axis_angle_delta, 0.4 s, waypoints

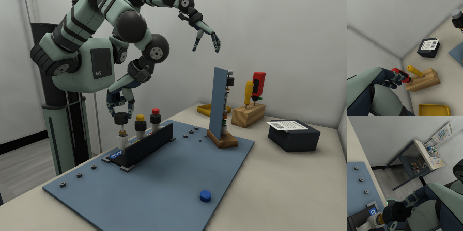R 407 -337 156, 0 0 -100, -100 -5 0, 21, tips 14 16 105, 13 61 106, 5 37 57, -9 35 50. L 571 115 318, 0 0 -100, -100 0 0, 81, tips 13 10 103, 18 -89 104, 3 -89 105, -11 -90 102. Base. Camera 691 -817 352, -25 91 -34, 96 27 2

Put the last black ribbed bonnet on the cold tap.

right position: 0.0 0.2 -0.9; gripper: 0.6; thumb: -0.1 0.5 -0.1; index: 0.0 -0.4 -0.1; middle: 0.0 0.0 0.0; ring: 0.0 0.0 0.0
left position: 0.0 0.0 0.0; rotation: -0.90 -0.42 0.04 0.1
base: 0.0 0.0 0.0
